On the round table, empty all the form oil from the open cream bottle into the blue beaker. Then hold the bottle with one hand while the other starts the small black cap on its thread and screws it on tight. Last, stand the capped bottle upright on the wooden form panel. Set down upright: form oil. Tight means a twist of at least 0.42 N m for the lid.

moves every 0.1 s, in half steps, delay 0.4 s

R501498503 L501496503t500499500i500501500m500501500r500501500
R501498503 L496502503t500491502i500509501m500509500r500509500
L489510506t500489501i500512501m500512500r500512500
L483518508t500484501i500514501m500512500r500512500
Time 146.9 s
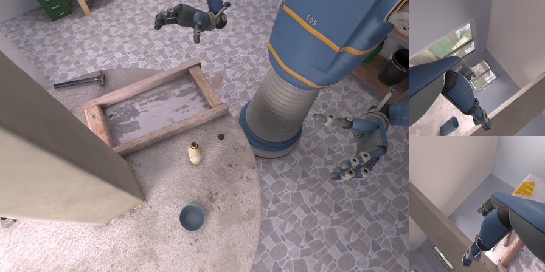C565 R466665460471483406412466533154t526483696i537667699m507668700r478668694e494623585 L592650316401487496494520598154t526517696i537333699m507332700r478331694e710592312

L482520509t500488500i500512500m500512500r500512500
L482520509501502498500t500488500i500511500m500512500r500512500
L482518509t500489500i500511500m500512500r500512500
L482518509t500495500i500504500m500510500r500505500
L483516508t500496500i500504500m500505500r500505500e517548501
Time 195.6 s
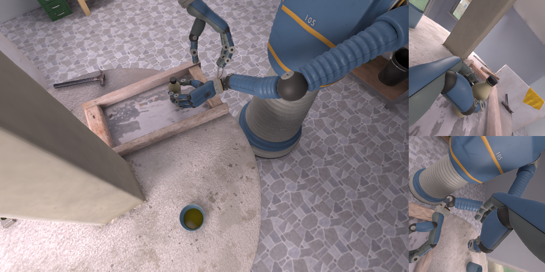C565 R498670419488585449599515503080t526522698i537628700m507628699r478629694e486594551 L454742435412527540542502591057t528469698i537386700m507385700r478390693e579661377

hold
hold
hold
hold
hold
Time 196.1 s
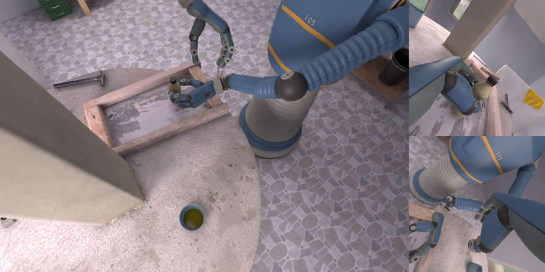C565 R498670419488585449599515503080t526522698i537628700m507628699r478629694e486594551 L454742435412527540542502591057t528469698i537386700m507385700r478390693e579661377

hold
L504498500
L504502500
L504506500
L503508499
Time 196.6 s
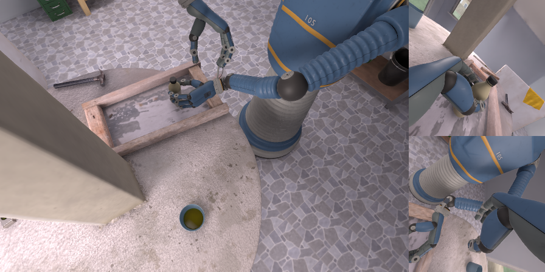C565 R498670419488585449599515503080t526522698i537628700m507628699r478629694e486594551 L454742435412527540542502591057t528469698i537386700m507385700r478390693e579661377

L503508499
L503508499
L503496499
hold
hold
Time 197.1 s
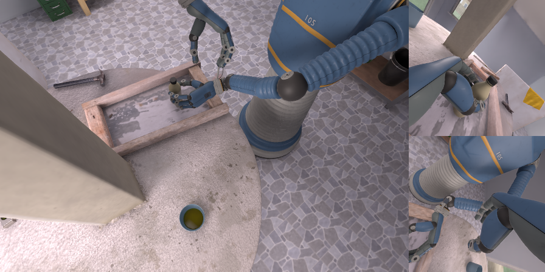C565 R498670419488585449599515503080t526522698i537628700m507628699r478629694e486594551 L454744435412527540542502591057t528469698i537386700m507385700r478390693e579662377

hold
L504496500
hold
hold
hold
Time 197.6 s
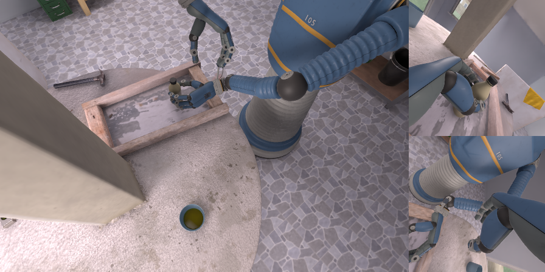C565 R498670419488585449599515503080t526522698i537628700m507628699r478629694e486594551 L454744435412527540542502591057t528469698i537386700m507385699r478390693e579662378

hold
hold
Lt500474495i500515497m500508498r500503499
Lt500489498i500506499m500503499r500501500
Lt500501500i500499500m500499500r500499500
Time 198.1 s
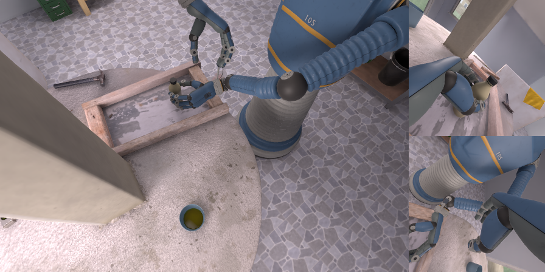C565 R499670419488585449599515503080t526522698i537628700m507628699r478629694e486594551 L454744435412527540542502591057t528469698i537386700m507385699r478390693e579662378

Lt500502500i500498500m500498500r500498500
Lt500502500i500497500m500497500r500496500
Lt500502500i500497500m500496500r500496500
Lt499505500i500492500m500492500r500487500
Lm500494500
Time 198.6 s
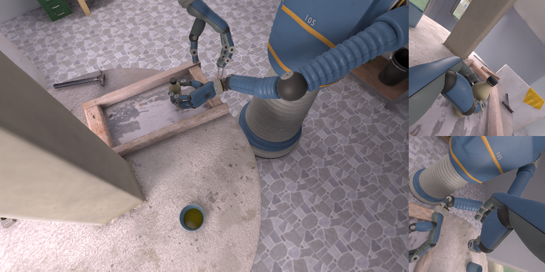C565 R498670419488585449599515503080t526522698i537628700m507628699r478629694e486594551 L454744435412527540542502591060t528471698i537385700m507384700r478390693e579662378

Lt499501500i500496500
Lt499499500
Lt499500500i500498500m500498500r500497500
L511492496t499509500i500490500m500490500r500489500
L519486491t499518500i500482500m500482500r500482500
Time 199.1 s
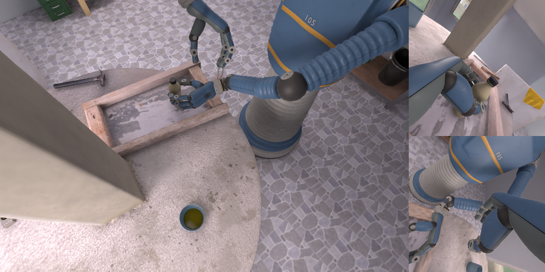C565 R498670419488585449599515503080t526522698i537628700m507628699r478629694e486594551 L454744435412527540542502591074t528476698i537376700m507376700r478377694e579662378

L542474482t500518500i500482500m500482500r500483500
L559462472
L578446466r500496500
L584432462
L586422463
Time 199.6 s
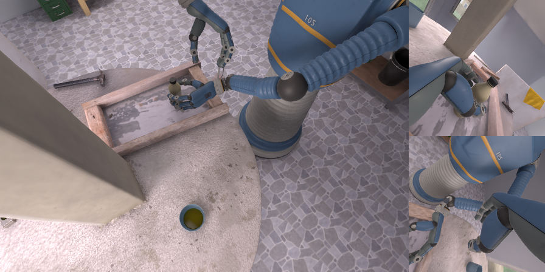C565 R498670419488585449599515503080t526522698i537628700m507628699r478629694e486594551 L455744435412527540542502591093t526484698i537365700m507366700r478364694e579662376

L580420465
L570424469
L558436474
L542452480
L530468488
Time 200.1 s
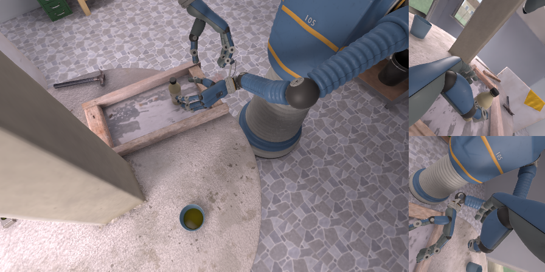C565 R499670419488585449599515503080t526522698i537628700m507628699r478629694e486594552 L471733428412528539541502591116t527496698i537355700m507355700r478354694e582652361

L517480492
hold
hold
hold
hold
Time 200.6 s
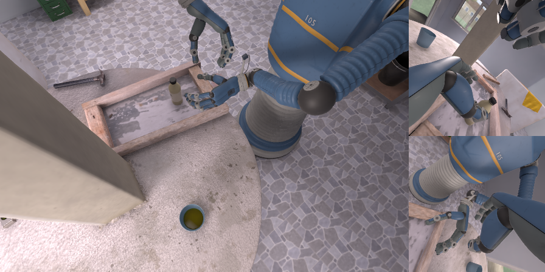C565 R499670419488585449599515503080t526522698i537628700m507628699r478629694e486594552 L483720422413528540542502591116t527496698i537355700m507355700r478354694e586642350

hold
hold
hold
hold
hold
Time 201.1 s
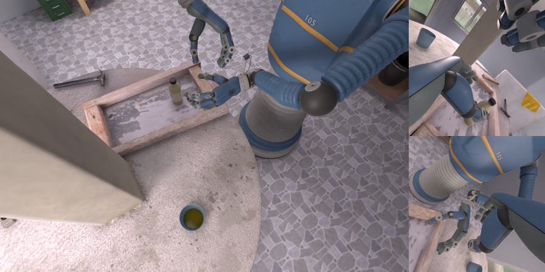C565 R498670419488585449599515503080t526522698i537628700m507628699r478629694e486594552 L483719422413527540542502591116t527496698i537355700m507355700r478354694e587641349

hold
hold
hold
hold
hold
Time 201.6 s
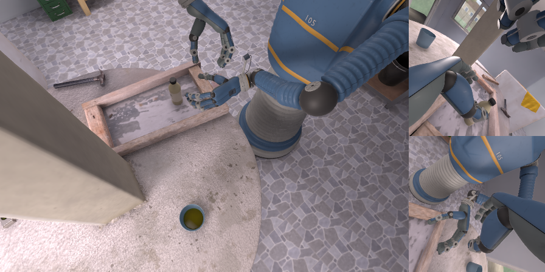C565 R499670419488585449599515503080t526522698i537628700m507628699r478629694e486594552 L483719422412527540542502591116t527496698i537355700m507355700r478354694e587641349

hold
hold
hold
hold
hold
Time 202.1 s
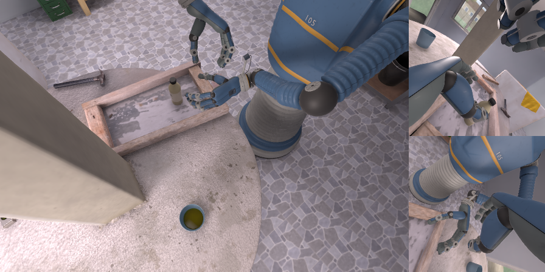C565 R498670419488585449599515503080t526522698i537628700m507628699r478629694e486594552 L483719422412527540542502591116t527496698i537355700m507355700r478354694e587641349

hold
hold
hold
hold
hold
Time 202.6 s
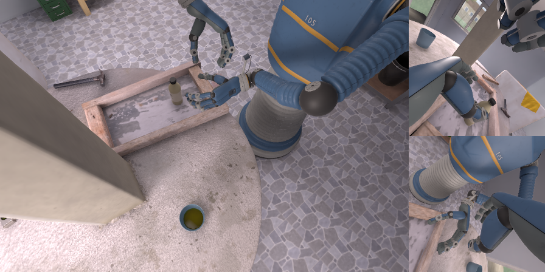C565 R498670419488585449599515503080t526522698i537628700m507628699r478629694e486594552 L483719422412527540542502591116t527496698i537355700m507355700r478354694e587641349

done
